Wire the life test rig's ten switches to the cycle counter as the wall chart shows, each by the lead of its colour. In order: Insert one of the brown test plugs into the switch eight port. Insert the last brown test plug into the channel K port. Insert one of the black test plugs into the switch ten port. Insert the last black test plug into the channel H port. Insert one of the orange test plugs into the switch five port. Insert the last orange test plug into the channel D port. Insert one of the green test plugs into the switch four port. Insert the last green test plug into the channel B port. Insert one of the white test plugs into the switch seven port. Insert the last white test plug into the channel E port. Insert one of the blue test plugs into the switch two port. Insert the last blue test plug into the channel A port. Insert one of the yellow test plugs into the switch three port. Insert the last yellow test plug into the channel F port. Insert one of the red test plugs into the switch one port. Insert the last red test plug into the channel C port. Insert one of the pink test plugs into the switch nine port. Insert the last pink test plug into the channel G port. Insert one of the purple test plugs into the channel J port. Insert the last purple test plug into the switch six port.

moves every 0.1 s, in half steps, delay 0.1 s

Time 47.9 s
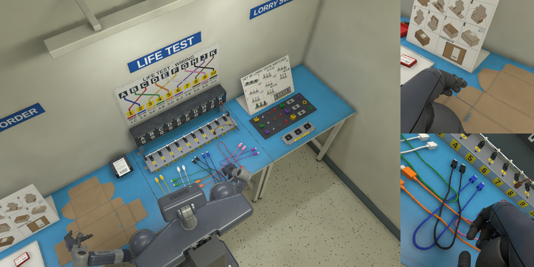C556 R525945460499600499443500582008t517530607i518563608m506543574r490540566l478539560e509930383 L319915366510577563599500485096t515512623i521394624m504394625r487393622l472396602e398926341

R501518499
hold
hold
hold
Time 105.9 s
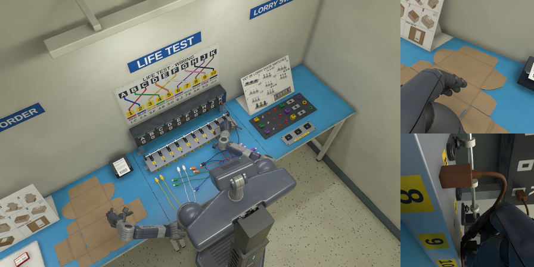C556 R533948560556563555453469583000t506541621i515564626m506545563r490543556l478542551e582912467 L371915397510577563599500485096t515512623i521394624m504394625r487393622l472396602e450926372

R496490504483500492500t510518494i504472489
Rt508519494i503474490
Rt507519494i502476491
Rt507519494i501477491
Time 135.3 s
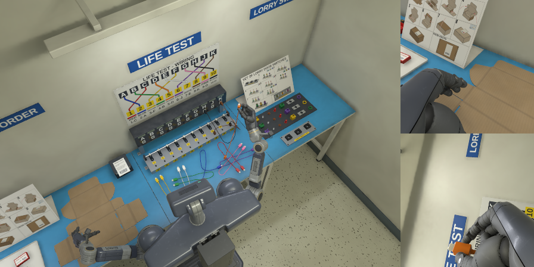C556 R540816502427436525532500595004t515533624i516559625m506545562r490543556l478542551e559916419 L328915371510577563599500485096t515512623i521394624m504394625r487393622l472396602e406926345

R514406500e556432538
R511428500501500501500e537444528
R507456499
hold
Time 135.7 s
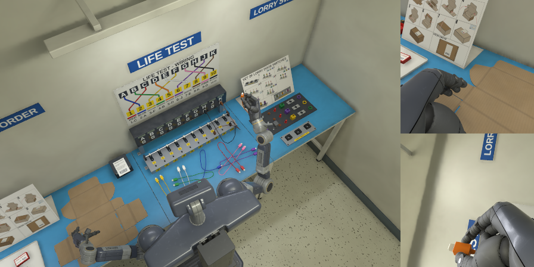C556 R543797502427436524532500595004t515533624i516559625m506545562r490543556l478542551e572900428 L328915371510577563599500485096t515512623i521394624m504394625r487393622l472396602e406926345

hold
hold
hold
hold
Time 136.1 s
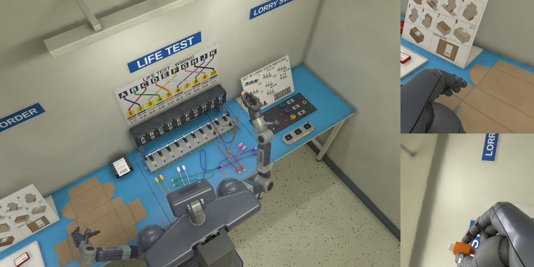C556 R543796502427436525532500595004t515533624i516559625m506545562r490543556l478542551e572899428 L328915371510577563599500485096t515512623i521394624m504394625r487393622l472396602e406926345

hold
hold
hold
hold
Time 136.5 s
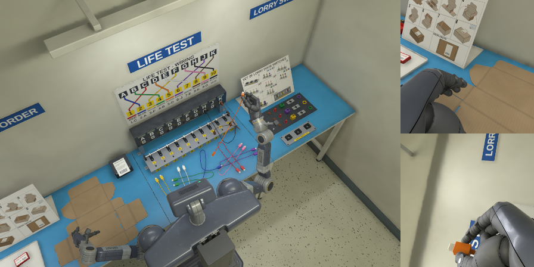C556 R543796502427436525532500595004t515533624i516559625m506545562r490543556l478542551e572899428 L328915371510577563599500485096t515512623i521394624m504394625r487393622l472396602e406926345

hold
hold
hold
hold
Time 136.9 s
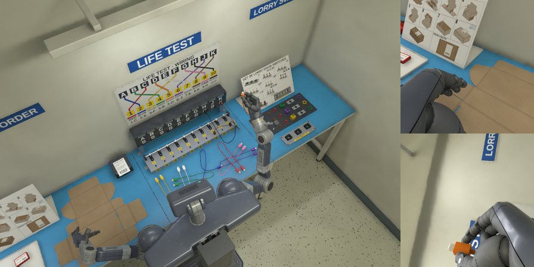C556 R543796502427436525532500595004t515533624i516559625m506545562r490543556l478542551e572899428 L328915371510577563599500485096t515512623i521394624m504394625r487393622l472396602e406926345

hold
hold
hold
hold
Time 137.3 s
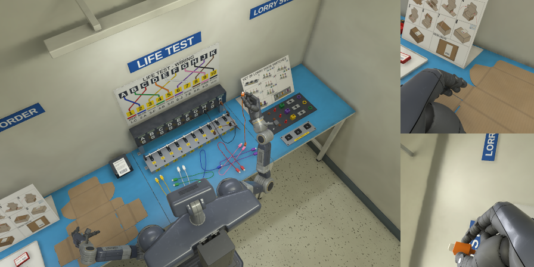C556 R543796502427436525532500595004t515533624i516559625m506545562r490543556l478542551e572899428 L328915371510577563599500485096t515512623i521394624m504394625r487393622l472396602e406926345

hold
hold
hold
hold
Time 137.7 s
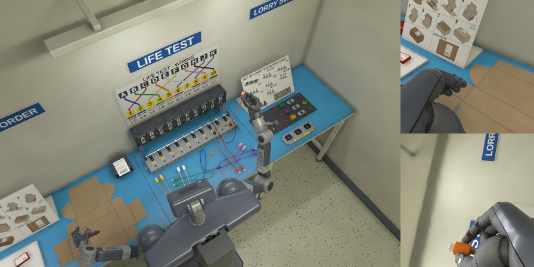C556 R543796502427436525532500595004t515533624i516559625m506545562r490543556l478542551e572899428 L328915371510577563599500485096t515512623i521394624m504394625r487393622l472396602e406926345

hold
hold
hold
hold
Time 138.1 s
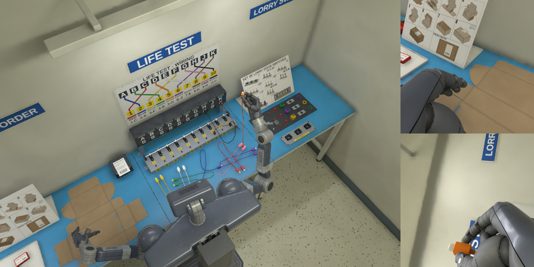C556 R543796502427436525532500595004t515533624i516559625m506545562r490543556l478542551e572899428 L328915371510577563599500485096t515512623i521394624m504394625r487393622l472396602e406926345

hold
hold
hold
hold
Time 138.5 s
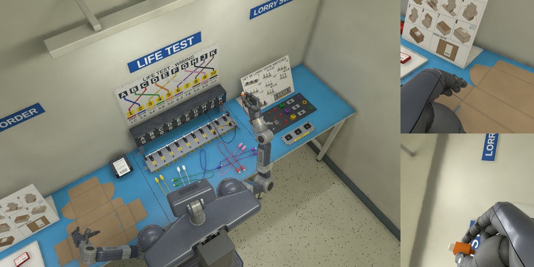C556 R543796502427436525532500595004t515533624i516559625m506545562r490543556l478542551e572899428 L328915371510577563599500485096t515512623i521394624m504394625r487393622l472396602e406926345

hold
hold
hold
hold
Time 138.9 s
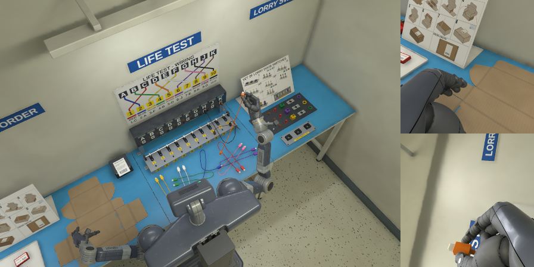C556 R543796502427436525532500595004t515533624i516559625m506545562r490543556l478542551e572899428 L328915371510577563599500485096t515512623i521394624m504394625r487393622l472396602e406926345

hold
hold
hold
hold
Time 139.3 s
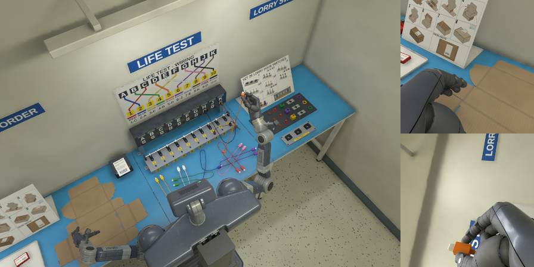C556 R543796502427436525532500595004t515533624i516559625m506545562r490543556l478542551e572899428 L328915371510577563599500485096t515512623i521394624m504394625r487393622l472396602e406926345

hold
hold
hold
hold
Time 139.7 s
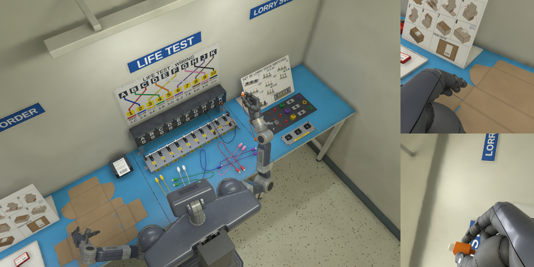C556 R543796502427436525532500595004t515533624i516559625m506545562r490543556l478542551e572899428 L328915371510577563599500485096t515512623i521394624m504394625r487393622l472396602e406926345

hold
hold
hold
hold
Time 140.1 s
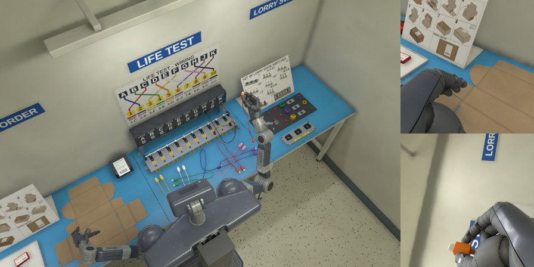C556 R543796502427436525532500595004t515533624i516559625m506545562r490543556l478542551e572899428 L328915371510577563599500485096t515512623i521394624m504394625r487393622l472396602e406926345

hold
hold
hold
hold
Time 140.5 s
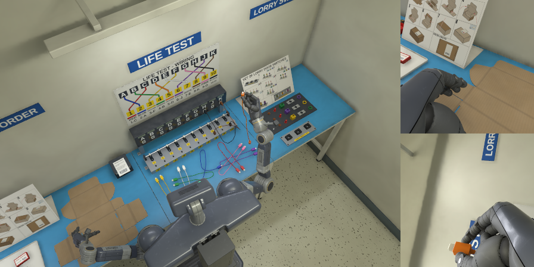C556 R543796502427436525532500595004t515533624i516559625m506545562r490543556l478542551e572899428 L328915371510577563599500485096t515512623i521394624m504394625r487393622l472396602e406926345

hold
hold
hold
hold
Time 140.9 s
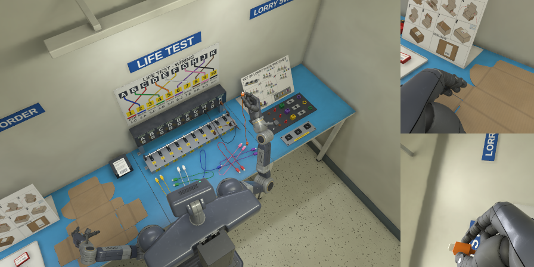C556 R543796502427436525532500595004t515533624i516559625m506545562r490543556l478542551e572899428 L328915371510577563599500485096t515512623i521394624m504394625r487393622l472396602e406926345

hold
hold
hold
hold
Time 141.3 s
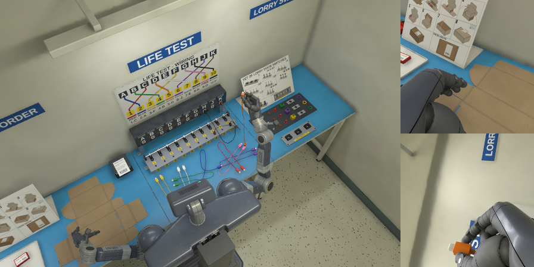C556 R543796502427436525532500595004t515533624i516559625m506545562r490543556l478542551e572899428 L328915371510577563599500485096t515512623i521394624m504394625r487393622l472396602e406926345

hold
hold
hold
hold
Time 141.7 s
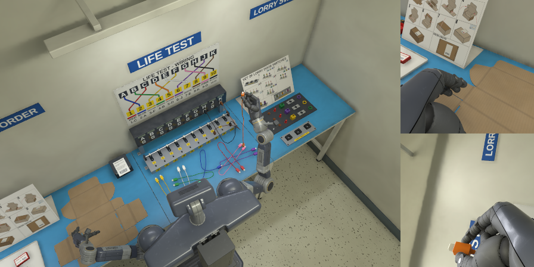C556 R543796502427436525532500595004t515533624i516559625m506545562r490543556l478542551e572899428 L328915371510577563599500485096t515512623i521394624m504394625r487393622l472396602e406926345

hold
hold
hold
hold
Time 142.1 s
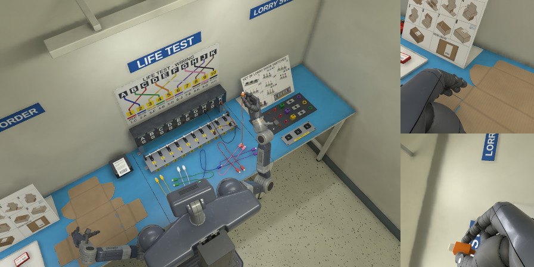C556 R543796502427436525532500595004t515533624i516559625m506545562r490543556l478542551e572899428 L328915371510577563599500485096t515512623i521394624m504394625r487393622l472396602e406926345

hold
hold
hold
hold
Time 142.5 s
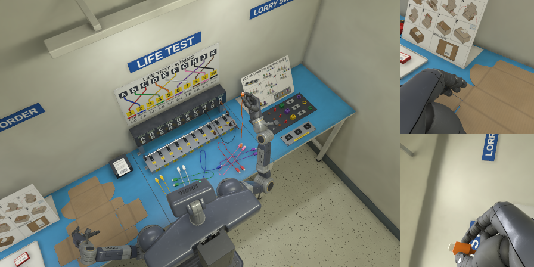C556 R543796502427436525532500595004t515533624i516559625m506545562r490543556l478542551e572899428 L328915371510577563599500485096t515512623i521394624m504394625r487393622l472396602e406926345

hold
hold
hold
hold
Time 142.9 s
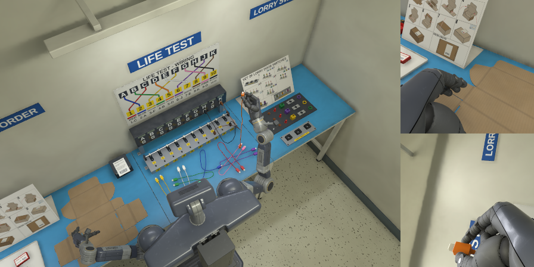C556 R543796502427436525532500595004t515533624i516559625m506545562r490543556l478542551e572899428 L328915371510577563599500485096t515512623i521394624m504394625r487393622l472396602e406926345

hold
hold
hold
hold
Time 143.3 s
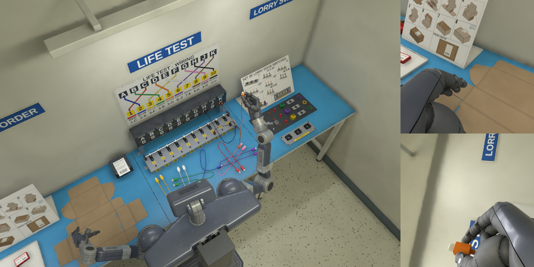C556 R543796502427436525532500595004t515533624i516559625m506545562r490543556l478542551e572899428 L328915371510577563599500485096t515512623i521394624m504394625r487393622l472396602e406926345

hold
hold
hold
hold
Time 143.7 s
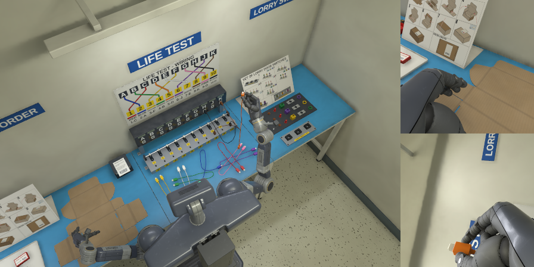C556 R543796502427436525532500595004t515533624i516559625m506545562r490543556l478542551e572899428 L328915371510577563599500485096t515512623i521394624m504394625r487393622l472396602e406926345

hold
hold
hold
hold
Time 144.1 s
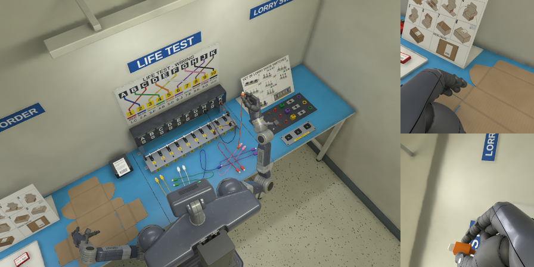C556 R543796502427436525532500595004t515533624i516559625m506545562r490543556l478542551e572899428 L328915371510577563599500485096t515512623i521394624m504394625r487393622l472396602e406926345

R496498493
R476500479
R452500464
R426500447
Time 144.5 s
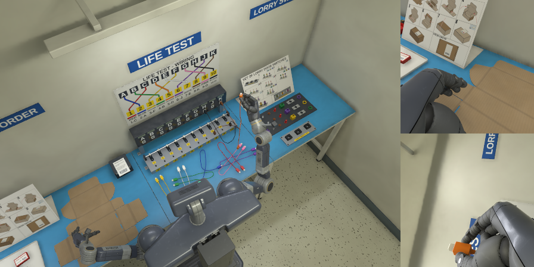C556 R540797500428436525532500595004t515533624i516559625m506545562r490543556l478542551e572900428 L328915371510577563599500485096t515512623i521394624m504394625r487393622l472396602e406926345

R405500434
R396500429e471512524
R395500428e462506539
R396500429e457498550
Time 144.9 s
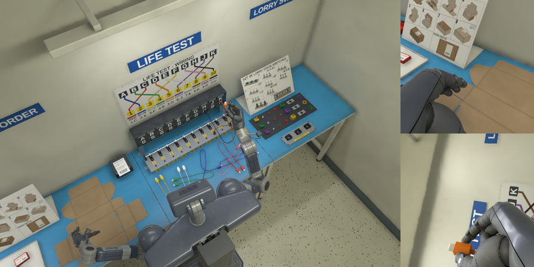C556 R518797486427436525532500595004t515533624i516559625m506545562r490543556l478542551e568903430 L328915371510577563599500485096t515512623i521394624m504394625r487393622l472396602e406926345

R399500429501498496500
R402498429503494489500
R402498429505490480500e485446561
R400498430507484470500e503424557
